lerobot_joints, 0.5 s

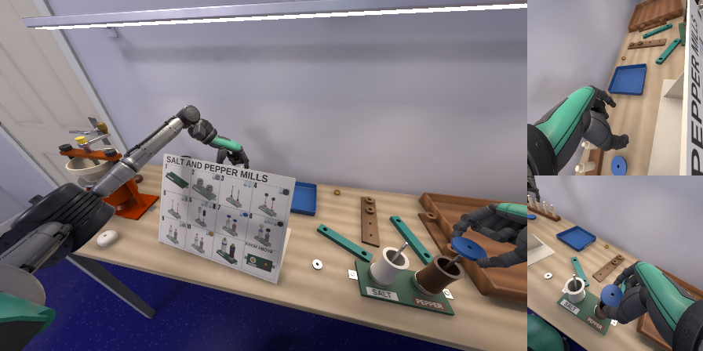R joints 103 105 -95 127 100 -54 17, 389 -319 192, -6 33 -94, 99 16 -1, 27, tips 15 17 124, 15 74 125, 7 45 63, -10 42 56, -22 42 51. L joints 66 42 -43 70 90 -81 -34, 581 231 152, -15 -10 -98, -59 81 0, 41, tips 15 -8 124, 15 -85 126, 6 -43 74, -10 -40 66, -22 -39 59. Torso joints 289. Base. Camera 122 20 508, 77 19 -60, 22 -98 -2
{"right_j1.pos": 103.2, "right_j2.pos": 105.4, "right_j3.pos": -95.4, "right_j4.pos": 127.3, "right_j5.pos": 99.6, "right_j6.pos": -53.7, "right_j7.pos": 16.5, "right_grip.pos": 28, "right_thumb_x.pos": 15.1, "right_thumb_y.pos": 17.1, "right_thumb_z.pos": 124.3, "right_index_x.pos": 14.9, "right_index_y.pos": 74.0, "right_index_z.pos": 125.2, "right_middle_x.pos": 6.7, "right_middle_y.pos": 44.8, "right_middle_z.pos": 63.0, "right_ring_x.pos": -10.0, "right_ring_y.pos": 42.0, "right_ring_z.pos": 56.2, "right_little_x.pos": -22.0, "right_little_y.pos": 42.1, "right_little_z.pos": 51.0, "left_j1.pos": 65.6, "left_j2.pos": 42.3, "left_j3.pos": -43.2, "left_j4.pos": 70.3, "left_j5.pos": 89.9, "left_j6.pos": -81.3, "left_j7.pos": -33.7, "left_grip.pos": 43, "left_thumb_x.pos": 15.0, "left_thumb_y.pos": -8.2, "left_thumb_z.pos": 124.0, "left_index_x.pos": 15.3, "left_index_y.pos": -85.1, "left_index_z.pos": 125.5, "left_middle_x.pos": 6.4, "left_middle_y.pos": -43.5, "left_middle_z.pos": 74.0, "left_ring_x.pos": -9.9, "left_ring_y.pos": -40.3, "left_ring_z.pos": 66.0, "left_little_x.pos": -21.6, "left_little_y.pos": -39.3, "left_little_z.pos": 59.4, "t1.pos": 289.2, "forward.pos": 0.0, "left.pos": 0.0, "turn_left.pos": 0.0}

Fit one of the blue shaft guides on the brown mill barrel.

{"right_j1.pos": 102.3, "right_j2.pos": 105.6, "right_j3.pos": -96.4, "right_j4.pos": 127.4, "right_j5.pos": 98.9, "right_j6.pos": -52.1, "right_j7.pos": 16.0, "right_grip.pos": 13, "right_thumb_x.pos": 16.4, "right_thumb_y.pos": 32.6, "right_thumb_z.pos": 122.0, "right_index_x.pos": 17.4, "right_index_y.pos": 58.3, "right_index_z.pos": 122.1, "right_middle_x.pos": 6.7, "right_middle_y.pos": 44.8, "right_middle_z.pos": 62.9, "right_ring_x.pos": -10.5, "right_ring_y.pos": 41.5, "right_ring_z.pos": 56.9, "right_little_x.pos": -21.6, "right_little_y.pos": 42.1, "right_little_z.pos": 50.9, "left_j1.pos": 65.6, "left_j2.pos": 42.3, "left_j3.pos": -43.2, "left_j4.pos": 70.3, "left_j5.pos": 89.9, "left_j6.pos": -81.3, "left_j7.pos": -33.7, "left_grip.pos": 43, "left_thumb_x.pos": 15.0, "left_thumb_y.pos": -7.9, "left_thumb_z.pos": 124.0, "left_index_x.pos": 15.2, "left_index_y.pos": -85.0, "left_index_z.pos": 125.5, "left_middle_x.pos": 6.4, "left_middle_y.pos": -43.5, "left_middle_z.pos": 74.1, "left_ring_x.pos": -9.9, "left_ring_y.pos": -40.2, "left_ring_z.pos": 65.6, "left_little_x.pos": -21.1, "left_little_y.pos": -39.4, "left_little_z.pos": 59.5, "t1.pos": 289.2, "forward.pos": 0.0, "left.pos": 0.1, "turn_left.pos": 0.0}
